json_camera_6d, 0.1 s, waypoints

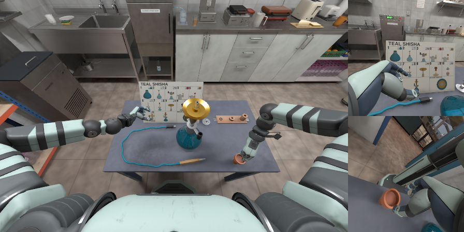R 373 203 613, 1 56 83, -49 72 -48, 28, tips 13 11 104, 13 68 105, 5 36 62, -8 34 55. L -137 -8 638, 77 19 61, 25 79 -56, 28, tips 12 -11 104, 12 -67 106, 5 -37 62, -8 -34 55. Base. Head 0 55. Camera 1458, 0 -57 -82
{"right": {"position": [0.373, 0.203, 0.613], "rotation": [0.870, 0.404, -0.280, -0.492, 0.725, -0.482], "gripper": 0.028, "thumb": [0.013, 0.011, 0.104], "index": [0.013, 0.068, 0.105], "middle": [0.005, 0.036, 0.062], "ring": [-0.008, 0.034, 0.055]}, "left": {"position": [-0.137, -0.008, 0.638], "rotation": [0.592, -0.585, -0.554, 0.251, 0.787, -0.563], "gripper": 0.028, "thumb": [0.012, -0.011, 0.104], "index": [0.012, -0.067, 0.106], "middle": [0.005, -0.037, 0.062], "ring": [-0.008, -0.034, 0.055]}, "base": [0.000, 0.000, 0.000], "head": [0.003, 0.959]}

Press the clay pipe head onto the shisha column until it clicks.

{"right": {"position": [0.377, 0.215, 0.612], "rotation": [0.829, 0.461, -0.316, -0.559, 0.684, -0.469], "gripper": 0.028, "thumb": [0.013, 0.010, 0.104], "index": [0.012, 0.067, 0.105], "middle": [0.005, 0.036, 0.062], "ring": [-0.008, 0.034, 0.055]}, "left": {"position": [-0.137, -0.008, 0.638], "rotation": [0.596, -0.586, -0.549, 0.257, 0.787, -0.561], "gripper": 0.028, "thumb": [0.012, -0.011, 0.104], "index": [0.012, -0.068, 0.106], "middle": [0.005, -0.037, 0.062], "ring": [-0.008, -0.034, 0.055]}, "base": [0.000, 0.000, 0.000], "head": [0.003, 0.958]}
